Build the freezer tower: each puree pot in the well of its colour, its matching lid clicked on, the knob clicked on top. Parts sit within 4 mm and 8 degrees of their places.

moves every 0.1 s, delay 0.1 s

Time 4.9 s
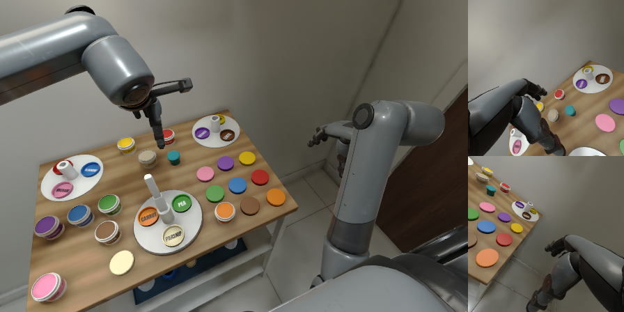C550 R564613342500600500461500592096t517487622i529606623m506607625r482607621e551623261 L457592347500600499538500408096t517513622i529394623m506393625r482393621e398539266 E478550

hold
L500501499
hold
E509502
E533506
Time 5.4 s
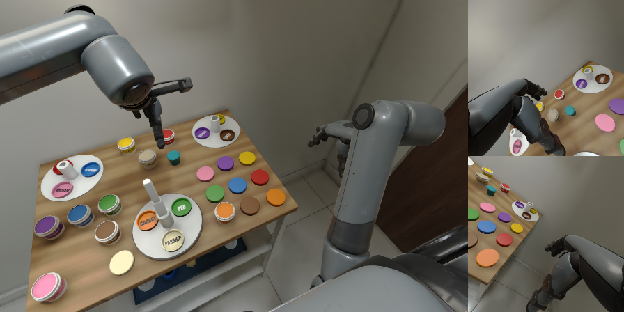C550 R564613342500600500461500592096t517487622i529606623m506607625r482607621e551623261 L457592347500600499538500408096t517513622i529394623m506393625r482393621e398539266 E478550

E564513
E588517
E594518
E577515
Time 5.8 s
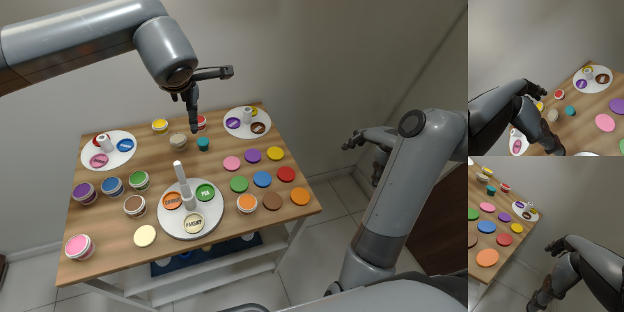C552 R588612327500600500482500598096t517487622i529606623m506607625r482607621e558622251 L484591355499600500518500402096t517513622i529394623m506393625r482393621e409538288 E490552

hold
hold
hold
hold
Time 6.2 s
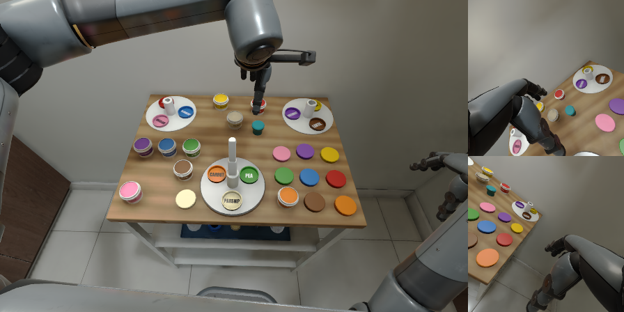C555 R611611302500600500508500600096t517487622i529606623m506607625r482607621e562621236 L518590356499600500491500400096t517513622i529394623m506393625r482393621e428537311 E505555

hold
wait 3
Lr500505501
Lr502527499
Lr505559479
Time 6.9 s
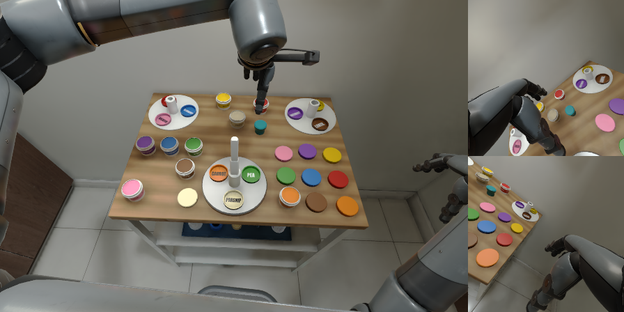C555 R611611301500600500509500600096t517487622i529606623m506607625r482607621e562621236 L519590356499600500491500400096t517513622i529394623m506393625r482396622e429537312 E505555

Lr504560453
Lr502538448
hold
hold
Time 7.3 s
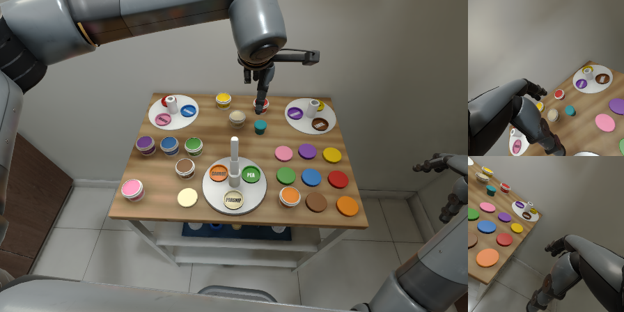C555 R611611301500600500509500600096t517487622i529606623m506607625r482607621e562621236 L519590356499600500491500400096t517513622i529394623m506393625r487460574e429537312 E505555

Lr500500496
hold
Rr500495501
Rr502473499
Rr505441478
